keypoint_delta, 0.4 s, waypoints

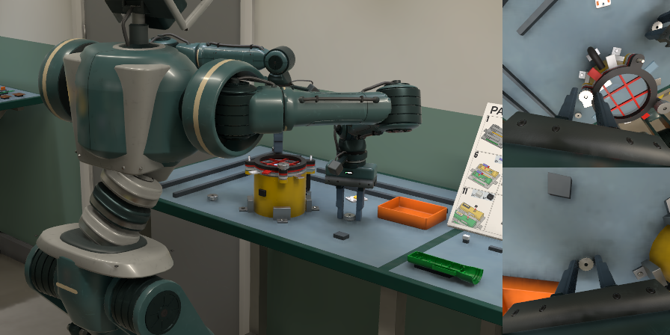R 232 643 1831, 1 100 1, -95 0 32, 32. L 69 518 1974, 0 100 1, -1 1 -100, 31. Base. Camera 659, 0 28 96, 100 -1 0

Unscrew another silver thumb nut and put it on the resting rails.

R500500500 L500500500500499531500500469 B500500500
